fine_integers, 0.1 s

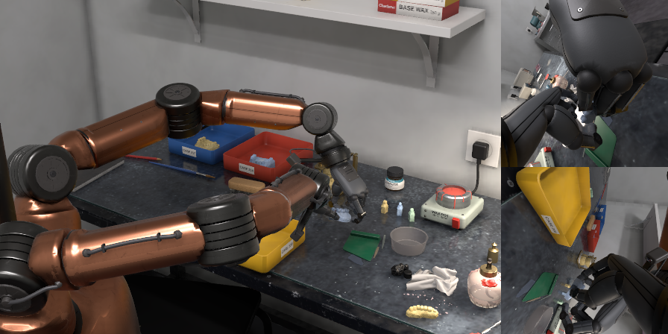R 602 151 121, 67 24 -70, -33 94 1, 8, tips 13 23 104, 15 51 106, 6 38 53, -8 36 47. L 640 162 100, -1 9 -100, -52 85 9, 21, tips 14 -16 91, 15 -62 92, 6 -38 53, -9 -36 48. Camera 254 -1210 881, 12 90 -42, 99 -14 -2
60186,15119,12099,-3849,23173,1804,835,1288,2348,10430,1506,5112,10603,566,3773,5289,-830,3598,4726,63981,16219,9959,-8510,30068,1465,2073,1441,-1631,9087,1535,-6175,9248,558,-3752,5322,-875,-3564,4788

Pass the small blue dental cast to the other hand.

60167,15156,12128,-3849,23168,1809,0,1386,3569,10129,1470,3876,10176,564,3778,5285,-825,3528,4789,63970,16174,9961,-8491,30076,1453,2716,1343,-1293,9082,1329,-6670,9138,558,-3713,5826,-878,-3411,5266
